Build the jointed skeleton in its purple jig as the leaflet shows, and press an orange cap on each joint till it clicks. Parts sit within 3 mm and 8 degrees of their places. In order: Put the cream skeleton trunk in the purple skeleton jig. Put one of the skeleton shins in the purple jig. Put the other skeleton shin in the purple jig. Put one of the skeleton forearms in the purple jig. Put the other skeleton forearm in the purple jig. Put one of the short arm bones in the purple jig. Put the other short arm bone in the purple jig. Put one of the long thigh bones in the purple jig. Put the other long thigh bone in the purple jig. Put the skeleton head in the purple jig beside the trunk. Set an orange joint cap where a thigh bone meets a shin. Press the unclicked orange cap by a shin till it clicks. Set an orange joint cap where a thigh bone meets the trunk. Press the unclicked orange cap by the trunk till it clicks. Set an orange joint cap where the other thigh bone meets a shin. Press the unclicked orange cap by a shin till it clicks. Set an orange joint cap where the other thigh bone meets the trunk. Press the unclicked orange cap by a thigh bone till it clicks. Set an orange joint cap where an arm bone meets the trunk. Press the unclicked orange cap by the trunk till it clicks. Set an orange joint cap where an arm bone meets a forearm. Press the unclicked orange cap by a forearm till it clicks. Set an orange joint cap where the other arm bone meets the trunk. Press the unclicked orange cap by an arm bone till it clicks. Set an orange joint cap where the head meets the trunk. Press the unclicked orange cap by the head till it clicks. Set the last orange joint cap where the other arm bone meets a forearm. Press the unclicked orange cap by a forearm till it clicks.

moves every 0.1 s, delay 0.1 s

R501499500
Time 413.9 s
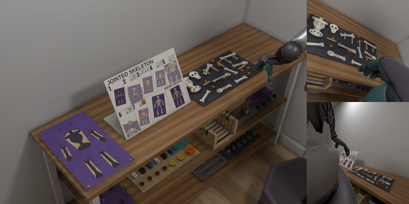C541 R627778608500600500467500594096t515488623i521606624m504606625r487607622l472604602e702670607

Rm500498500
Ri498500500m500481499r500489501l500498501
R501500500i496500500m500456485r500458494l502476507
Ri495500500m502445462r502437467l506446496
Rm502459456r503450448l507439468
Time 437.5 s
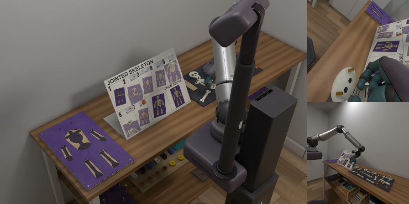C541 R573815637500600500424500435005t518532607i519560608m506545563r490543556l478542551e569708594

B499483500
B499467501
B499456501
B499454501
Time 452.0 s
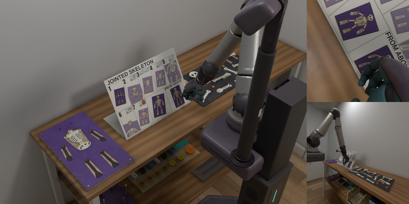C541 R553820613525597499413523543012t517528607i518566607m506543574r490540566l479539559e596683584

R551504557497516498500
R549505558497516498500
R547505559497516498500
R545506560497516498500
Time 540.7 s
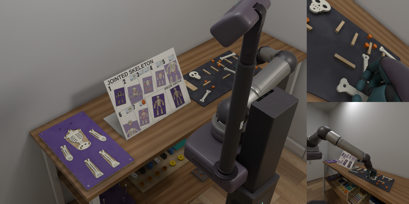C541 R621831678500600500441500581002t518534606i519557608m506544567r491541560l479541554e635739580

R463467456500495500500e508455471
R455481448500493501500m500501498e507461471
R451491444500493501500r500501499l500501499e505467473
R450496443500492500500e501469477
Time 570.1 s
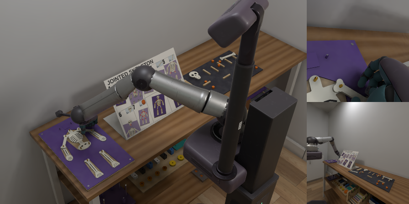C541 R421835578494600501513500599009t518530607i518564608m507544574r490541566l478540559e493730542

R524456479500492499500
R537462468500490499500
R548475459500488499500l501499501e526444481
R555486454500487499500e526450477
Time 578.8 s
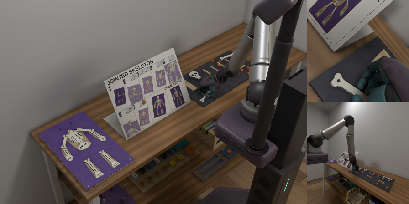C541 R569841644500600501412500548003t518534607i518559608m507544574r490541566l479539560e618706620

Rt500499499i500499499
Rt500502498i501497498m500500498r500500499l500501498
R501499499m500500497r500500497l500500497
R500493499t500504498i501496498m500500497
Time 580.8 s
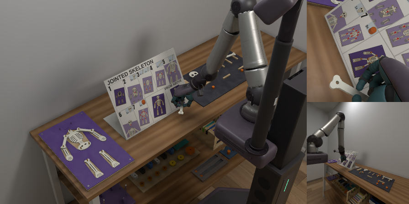C541 R532819598500600500401500516002t518534606i519557608m507545563r490543556l478542551e588684596

R445500448500488500500
R443500450500488500500
R441499452500488501500
R439499455500488501500
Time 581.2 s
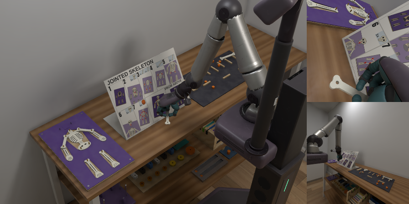C541 R514819581501600500400501503002t518534606i519557608m507545563r490543556l478542551e572685587

R438499457499488501500
R436499460499488500500
R435499463499488500500
R434499466500489500500
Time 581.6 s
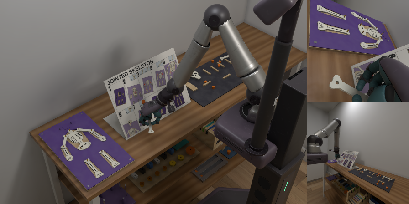C541 R494819567501600500401501490002t518534606i519557608m507545563r490543556l478542551e561688581

R433499468500489501500
R431499470500489501500
R430499472500488501500
R430499474500488501500
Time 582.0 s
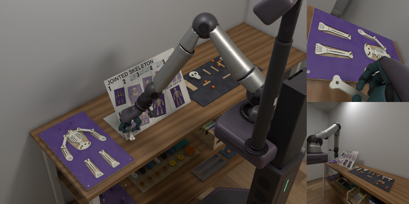C541 R471819557501600500403501477002t518534606i519557608m507545563r490543556l478542551e550696579

R430499475500488501500t501506498
R430499475500488501500
R430499475500489501500
R431502476500489501500
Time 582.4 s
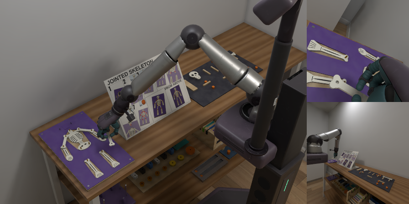C541 R448820549501600500407501464002t518534607i519557608m507545563r490543556l478542551e540710581

R434507477500490501500
R446516481500492501500
R459524486500495501500
R476526492
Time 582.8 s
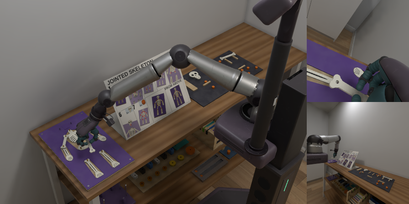C541 R428823541501600500411501454002t518534607i519557608m507545563r490543556l478542551e529730577

R488524496
R496515499
hold
R501502500
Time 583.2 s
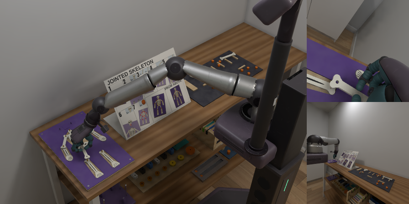C541 R423830540501600500412501453002t518534607i519557608m507545563r490543556l478542551e525742572

R501500500
hold
hold
R501499500499499499500
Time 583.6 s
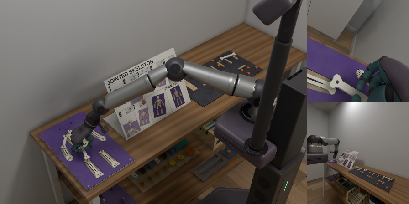C541 R423831540500600500412500453002t518534607i519557608m507545563r490543556l478542551e524743572

R501500501498499498500
R501502501498499496500
R501503502497499495500
R501505501497499494500
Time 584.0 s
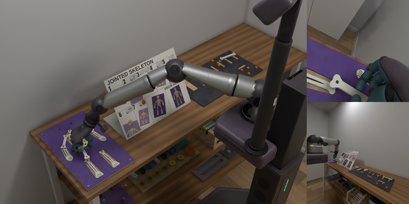C541 R422831540503600498412502452002t518534607i519557608m507545563r490543556l478542551e524745572

R501505501
R501505500499500497500
R502504500
hold
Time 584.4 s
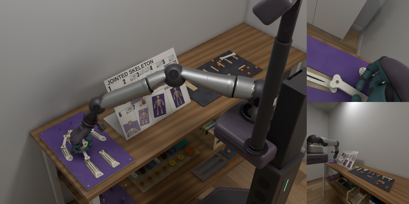C541 R422833540508600496413505452002t518534607i519557608m507545563r490543556l478542551e523749571

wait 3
R501499500
hold
R501501500
R502503500
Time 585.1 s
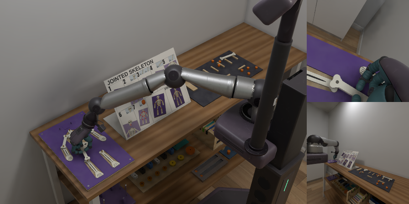C541 R422834540508600496413505452002t518534607i519557608m507545563r490543556l478542551e523750570

R502506500
R502508500
R502507500
R502505499
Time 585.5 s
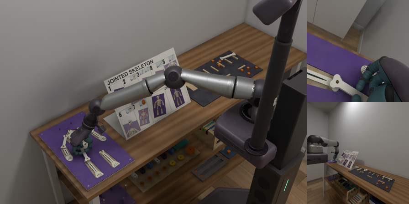C541 R422836540508600496413505452002t518534607i519557608m507545563r490543556l478542551e523752570

R502503499
hold
R501500500
hold
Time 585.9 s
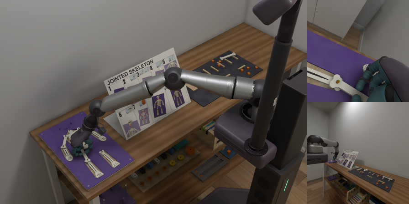C541 R423837540508600496413505452002t518534607i519557608m507545563r490543556l478542551e523753569

hold
hold
Rt500503498i500497498
Rt499500500i500499500
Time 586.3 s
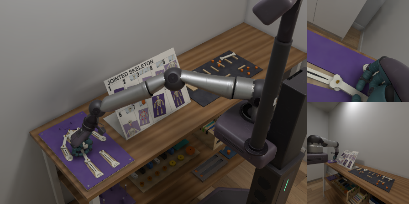C541 R422837540508600496413505452002t518534607i519557608m507545563r490543556l478542551e523753569

Rt500498500i500502500
Rt500495501i499505500
Rt500495500i499508500m500499503r500499502l500499501
Rt500498500m500499507r500496504l501498505
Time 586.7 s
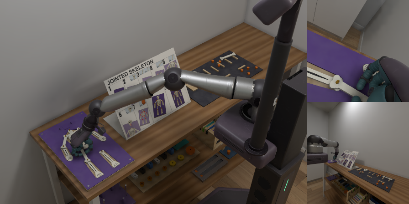C541 R422837540508600496413505452007t518530608i518560608m507545563r490543556l478542551e523753569

Rt500500499i500503500m500498507r500499505l500499503
Rt500501499m500500506r500499503l501499505
R502498500m500500505r500501504l501499504
hold
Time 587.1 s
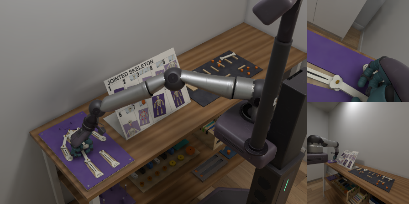C541 R422837540508600496413505452009t518530607i518564608m507543571r490541561l478540556e523753569

Rr500500503l500499502
Rr500500502
R502494500l500500501
R502486500r500499501
R505473501r500499501
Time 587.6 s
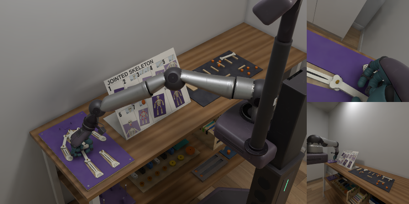C541 R422837540508600496413505452009t518530606i518564608m507543574r490541565l478539559e523753569

R510460503500501501500r500499501
R522454507500503501500
R537457512501506501500
R553468518501508501500
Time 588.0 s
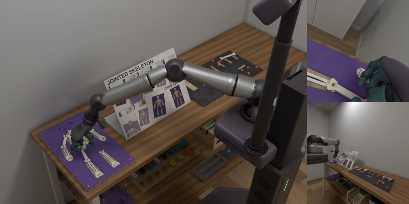C541 R425827541507600496412505453009t518530606i518564608m507543574r490540566l478539559e525742574

R563481522502510501500
R570491524502512501500
R572497523503513501500
R573499524503513501500
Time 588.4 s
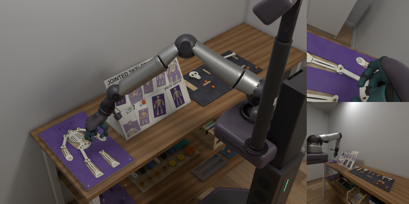C541 R442819547505600497408504462009t518530606i518564608m507543574r490540566l478539559e535718582

R573500524503513501500
R572500525503513501500
R572500526503513501500
R570499528503512500500
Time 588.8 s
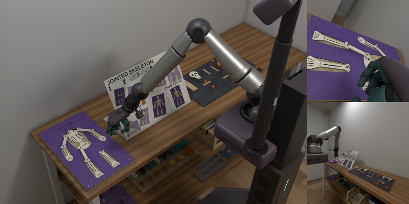C541 R465819555503600500403503476009t518530606i518564608m507543574r490540566l478539559e546700579

R569499530503512500500
R568499532503513500500
R567499534503513500500
R565499535504513500500
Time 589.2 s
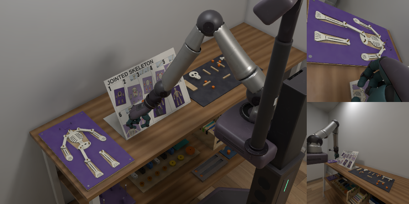C541 R487819565502600503401503490009t518530606i518564608m507543574r490540566l478539559e555689573

R564499538504513500500
R563500539504513500500
R562500541503513500500
R561500543503513500500e519492509
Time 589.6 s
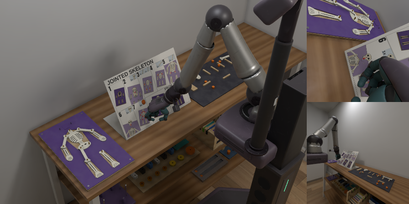C541 R507819577502600506400502505009t518530606i518564608m507543574r490540566l478539559e562684572

R559499544504513500500e519493512
R558499545504512500500e519495515
R556499547504512500500e521497519
R556500548503513500500e522498521
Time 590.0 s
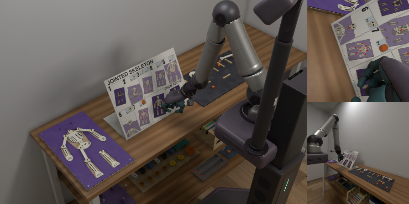C541 R526819591503599510402501519009t518530606i518564608m507543574r490540566l478539559e568681576

R555500549503513500500
R554500550503513499500
R553500551504513499500
R552500552504513499500
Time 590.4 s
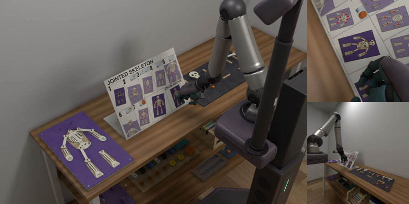C541 R543819607505599512406500533009t518530606i518564608m507543574r490540566l478539559e576681583

R551500553504513499500
R550501554503513499500
R549501555503513499500
R547502557503513498500
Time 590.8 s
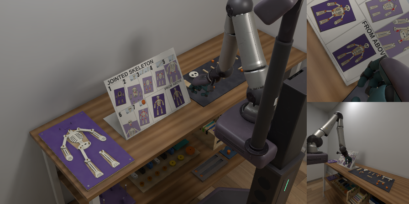C541 R559819625508599515411500546009t518530606i518564608m507543574r490540566l478539559e583682591

R546502558504513498500
R544503559504513498500
R542503559504513498500
R540503561503513498500
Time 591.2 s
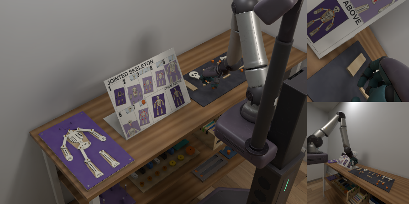C541 R574820643512598517419499559009t518530606i518564608m507543574r490540566l478539559e590685598

R539503562503513498500
R537503563503513498500
R535504563504513498500
R533505564504513498500
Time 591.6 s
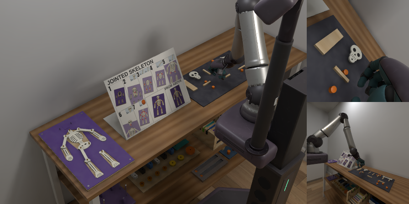C541 R587821664516597518428499570009t518530606i518564608m507543574r490540566l478539559e595689605

R531505565504513498500e508524525
R530505566503513498500e510526525
R528506567503513498500
R527506567503512497500
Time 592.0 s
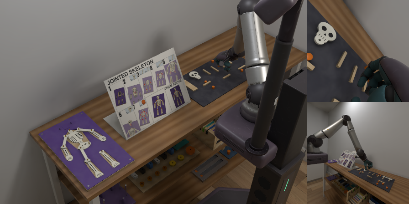C541 R597823685521596518439498579009t518530606i518564608m507543574r490540566l478539559e599697613

R526506567503513497500
R526506566503512497500
R525506566503511498500
R524505562502509498500
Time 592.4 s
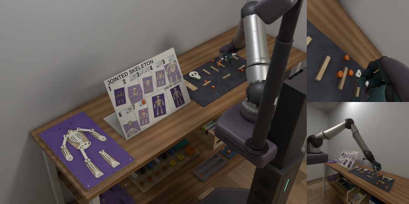C541 R606826707526595517451498587009t518530606i518564608m507543574r490540566l478539559e606707621

R522504555502506499500
R520502545502504499500
R516501534
R511500523501501500500
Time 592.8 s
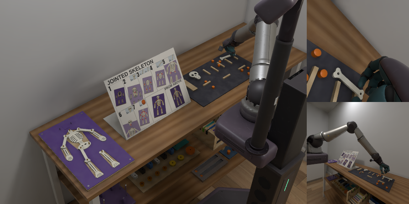C541 R613828725529594516458497591009t518530606i518564608m507543574r490540566l478539559e624721627

hold
hold
hold
hold
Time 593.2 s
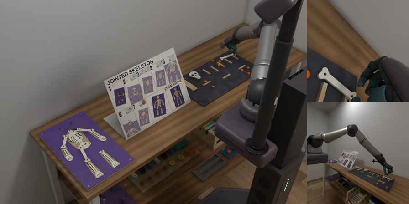C541 R616828731530594517459497591009t518530606i518564608m507543574r490540566l478539559e630728628

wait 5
R496502500t500499500i500501499
R493507501
R490515503
R490520503501500499500
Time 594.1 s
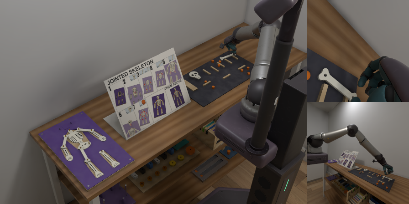C541 R615829732530594517458497591010t518529606i518565607m507543574r490540566l478539559e629729629

R492522502
R494520501
R498516500
R499511499
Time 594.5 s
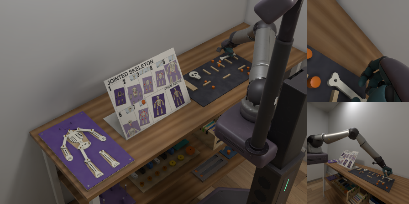C541 R612836733530594517458497591010t518529606i518565607m507543574r490540566l478539559e624733631

hold
hold
hold
hold
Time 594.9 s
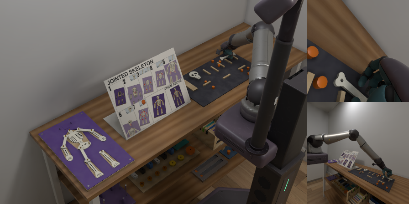C541 R612839733530594518458496591010t518529606i518565607m507543574r490540566l478539559e623735632

Rt500505500i500496500
hold
Ri500496500
Ri501496500
Ri501496500
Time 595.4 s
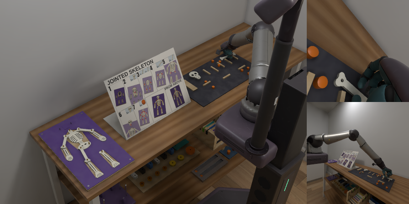C541 R612839733530594518458496591004t518533606i518561607m507543574r490540566l478539559e623736632

Rt500497500i501496500
R500499499i500496500
Rt500497500i500496500
Ri500496500
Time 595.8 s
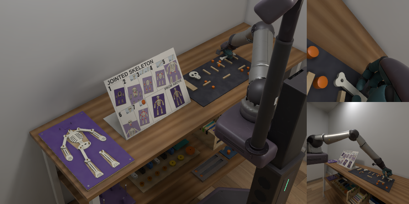C541 R612839733530594518458496591003t518532606i519557607m507543574r490540566l478539559e623736632

Ri501496500
Rt500503499i500499499
Rt500506498i500498498m500500498r500501498l500500498
Rt500507497i500496497m500500497r500500497l501500497
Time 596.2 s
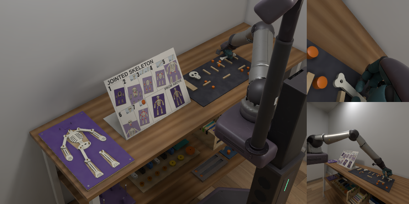C541 R612839733530594518458496591003t518531607i519554608m507543574r490540566l478539559e623736632

Rt500505498i501495497m500500497
R500496499m500500497r500500497l501501497
R500488499m500500497r500500497
R501477497
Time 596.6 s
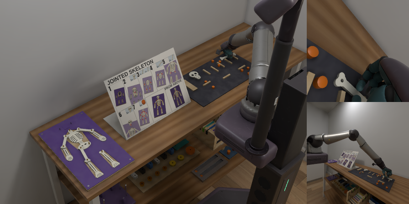C541 R612839733530594517458497591002t518533607i519556608m507544570r490540562l479539556e623735632

R502464495m500500497r500500497l500500498
R505457485500498500500
R511455472500495501500m500500497r500501497l500500498e525455478
R517461456499492501500e533451470
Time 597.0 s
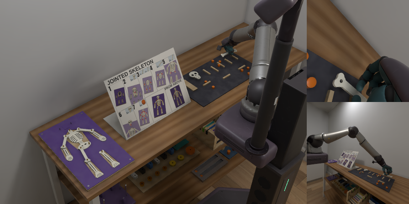C541 R612830732530594518458496591002t518533607i519556608m507544567r491540559l479540553e625728629

R523473443499489501500m500500497l500501498e539453465
R521484433499487500500m500501498r499501499e536458464
R514493428499485501500
R501497425499484501500e510461469
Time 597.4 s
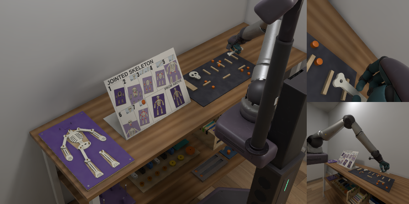C541 R619820716528594520449497586002t518533607i519556608m507544564r490541557l479541551e635712620

R488499425499484501500t500504497m500501499r500501499l500501500e492462475
R476500427499484501500e478464480
R468501429498484501500e476469483
R462501433498484500500e476474485
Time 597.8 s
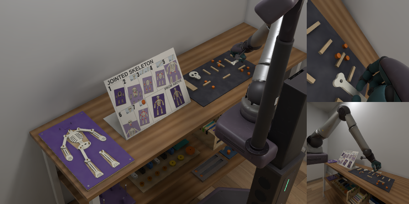C541 R617819694523594525435496576003t518533607i519556608m507545562r490542556l478542551e634699611

R458500435498484500500
R454500438499484501500
R452499440499485501500
R450499442499485501500
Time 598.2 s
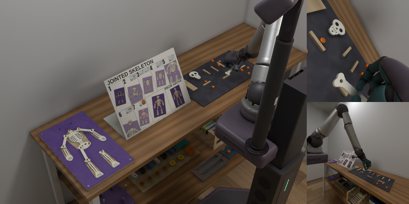C541 R604819673519594527422497563003t518533607i519556608m507545562r490542556l478542551e626691606

R449499444499484500500
R449500445499484500500
R449500445499484500500
R449500445498484500500
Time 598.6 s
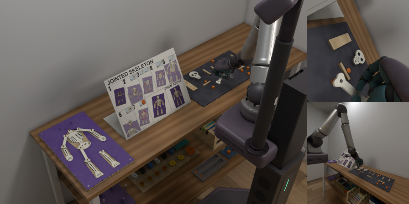C541 R587819655514595529413498548003t518533607i519556608m507545562r490542556l478542551e617687603

R449499445498484500500
R449499446499484501500
R449499445499484501500
R449500445499485501500
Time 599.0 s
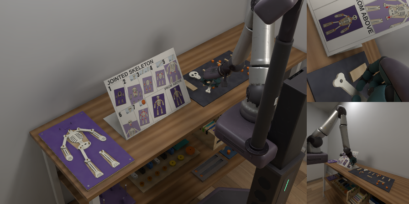C541 R571819638508595530405498532003t518533607i519556608m507545562r490542556l478542551e607684601

R449500445499485500500
R449500446499484500500
R449499446499484500500
R449499446499484500500
